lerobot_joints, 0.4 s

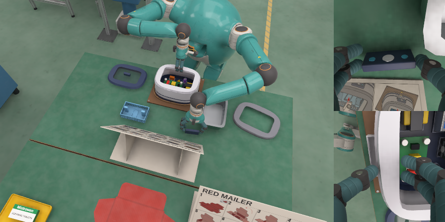R joints 126 37 -63 118 -76 97 -88, 335 33 132, 1 2 -100, 95 32 2, 29, tips 0 -23 145, 12 23 147, -12 23 147. L joints 127 74 -102 95 -81 73 155, 575 269 31, 9 5 -100, -33 94 2, 69, tips 0 43 146, 12 -42 147, -12 -43 147. Torso joints 353. Base. Camera 1092 468 1100, -42 -30 -86, -58 82 0
{"right_j1.pos": 125.6, "right_j2.pos": 37.1, "right_j3.pos": -63.2, "right_j4.pos": 118.2, "right_j5.pos": -75.6, "right_j6.pos": 96.7, "right_j7.pos": -88.1, "right_grip.pos": 23, "right_thumb_x.pos": 0.0, "right_thumb_y.pos": -23.4, "right_thumb_z.pos": 144.7, "right_index_x.pos": 11.5, "right_index_y.pos": 22.9, "right_index_z.pos": 146.9, "right_middle_x.pos": -11.5, "right_middle_y.pos": 22.8, "right_middle_z.pos": 146.9, "left_j1.pos": 126.7, "left_j2.pos": 73.5, "left_j3.pos": -101.7, "left_j4.pos": 95.2, "left_j5.pos": -80.5, "left_j6.pos": 72.8, "left_j7.pos": 155.4, "left_grip.pos": 54, "left_thumb_x.pos": 0.0, "left_thumb_y.pos": 42.9, "left_thumb_z.pos": 145.9, "left_index_x.pos": 11.5, "left_index_y.pos": -42.4, "left_index_z.pos": 146.6, "left_middle_x.pos": -11.5, "left_middle_y.pos": -43.2, "left_middle_z.pos": 147.0, "t1.pos": 353.0, "forward.pos": 0.0, "left.pos": 0.0, "turn_left.pos": 0.0}

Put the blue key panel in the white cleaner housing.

{"right_j1.pos": 127.1, "right_j2.pos": 37.2, "right_j3.pos": -61.7, "right_j4.pos": 117.0, "right_j5.pos": -73.5, "right_j6.pos": 98.1, "right_j7.pos": -88.5, "right_grip.pos": 31, "right_thumb_x.pos": 0.0, "right_thumb_y.pos": -28.6, "right_thumb_z.pos": 145.8, "right_index_x.pos": 11.5, "right_index_y.pos": 28.3, "right_index_z.pos": 146.9, "right_middle_x.pos": -11.5, "right_middle_y.pos": 27.2, "right_middle_z.pos": 146.9, "left_j1.pos": 126.5, "left_j2.pos": 73.5, "left_j3.pos": -101.7, "left_j4.pos": 95.1, "left_j5.pos": -80.6, "left_j6.pos": 72.5, "left_j7.pos": 155.4, "left_grip.pos": 35, "left_thumb_x.pos": 0.0, "left_thumb_y.pos": 29.4, "left_thumb_z.pos": 144.1, "left_index_x.pos": 11.5, "left_index_y.pos": -29.9, "left_index_z.pos": 146.0, "left_middle_x.pos": -11.5, "left_middle_y.pos": -29.4, "left_middle_z.pos": 145.6, "t1.pos": 353.0, "forward.pos": 0.2, "left.pos": 0.3, "turn_left.pos": 0.0}
